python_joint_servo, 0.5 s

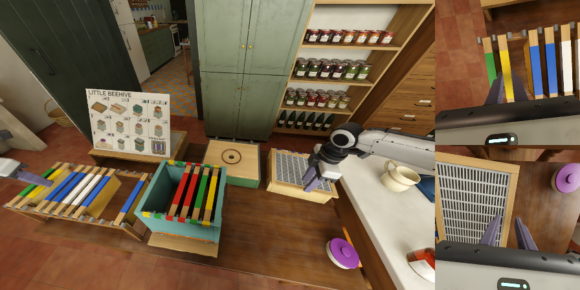R joints 82 62 -100 95 84 -73 -41, 463 -360 133, 1 0 -100, -97 26 -1, 38. L joints 99 78 -120 59 -70 62 -33, 448 656 168, 21 -3 -98, -15 -99 0, 20. Torso joints 380. Base. Camera 152 0 653, 72 0 -69, 0 -100 0
right.servo_j([1.435, 1.074, -1.747, 1.653, 1.473, -1.279, -0.709])
right.gripper.move(0.038)
left.servo_j([1.721, 1.353, -2.103, 1.021, -1.214, 1.083, -0.570])
left.gripper.move(0.020)
torso.move(0.380)
base.move(0.000, 0.000, 0.000)

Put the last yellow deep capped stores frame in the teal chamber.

left.servo_j([1.863, 1.393, -2.034, 1.063, -1.334, 1.258, -0.520])
left.gripper.move(0.000)
